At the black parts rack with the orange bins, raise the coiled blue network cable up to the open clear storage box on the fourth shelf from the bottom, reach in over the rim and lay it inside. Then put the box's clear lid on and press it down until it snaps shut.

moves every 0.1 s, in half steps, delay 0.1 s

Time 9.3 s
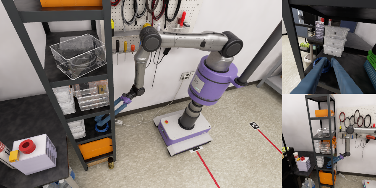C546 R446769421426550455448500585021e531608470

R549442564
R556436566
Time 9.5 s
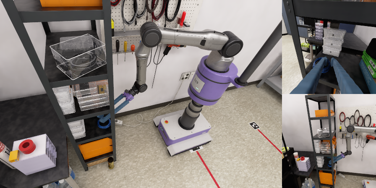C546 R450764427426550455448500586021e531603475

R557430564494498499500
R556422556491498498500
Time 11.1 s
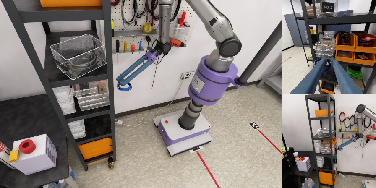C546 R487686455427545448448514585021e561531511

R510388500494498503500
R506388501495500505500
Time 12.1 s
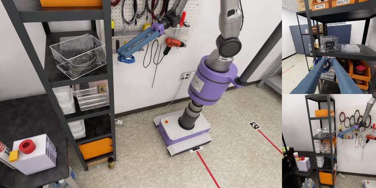C546 R489627454425535445446515583021e610490504

R485388487497500507500
R477390486496498509500
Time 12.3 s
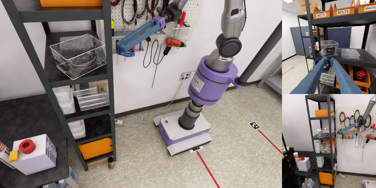C546 R487615452424534444446515583021e620485502

R468394480498498509500
R458400476497496507500
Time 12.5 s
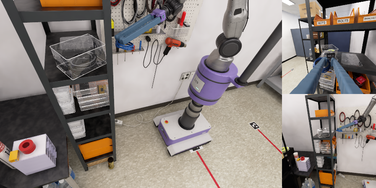C546 R485603451424531444445514582021e628482500

R447410468499496506500
R432424464502496508500
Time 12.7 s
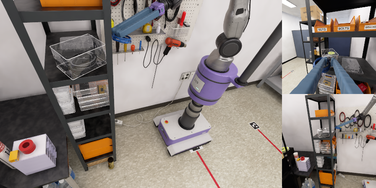C546 R481593448424530442443513581020e633481498

R420446457504496507500
R411464454505494507500
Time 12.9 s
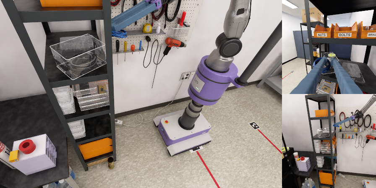C546 R474585444425529441442511580020e632481497

R409484451510494508500
R408502449514494509500
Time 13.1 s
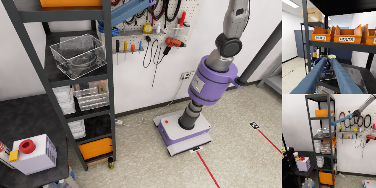C546 R464581439426530440439508579020e627482496

R412514446518494509500
R421520448520494506500
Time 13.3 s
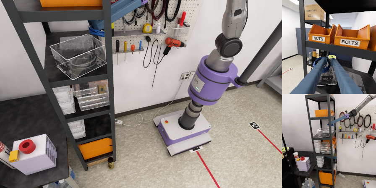C546 R454581433427532440437502577020e619485494

R441518459518496507500
R462512471513498506500
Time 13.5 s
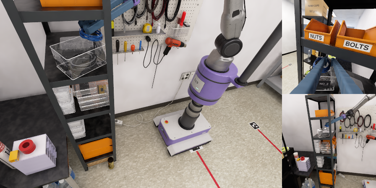C546 R445583428428535440434495575020e612488492

R483504485
hold
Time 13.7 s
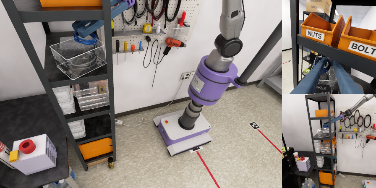C546 R440585424428537441434489574020e608490490

hold
hold
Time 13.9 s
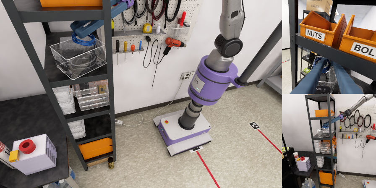C546 R439585423428537441434489574020e608490489

hold
R502500502502500500500
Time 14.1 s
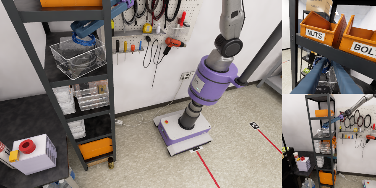C546 R439585424428537441434489574020e608490489

hold
R504498501
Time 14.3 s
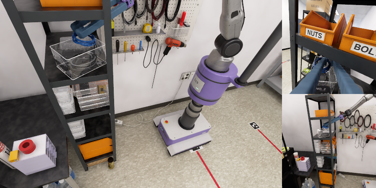C546 R439586424428537442434489574020e608490489

hold
hold
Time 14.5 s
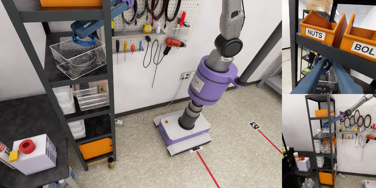C546 R439586424428537442434488574020e608490489

hold
R497506496506496501500
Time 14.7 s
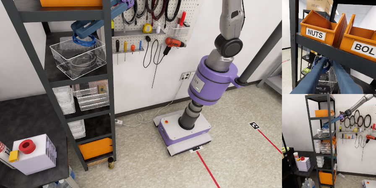C546 R439586424428537442434488574020e608490489

R492516491513492504500
R487524486519490504500
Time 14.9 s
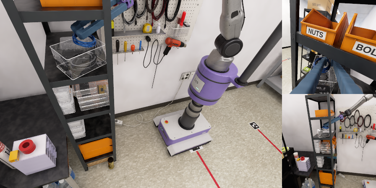C546 R439587423429539442433485572020e607491489

R487528484524488506500
R490528482526486507500
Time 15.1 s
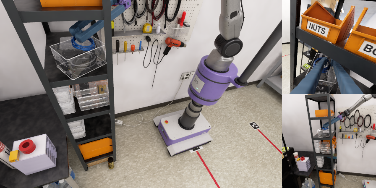C546 R437591421431542442430479568020e605492489

R490528480528486507500
R490524482524488508500
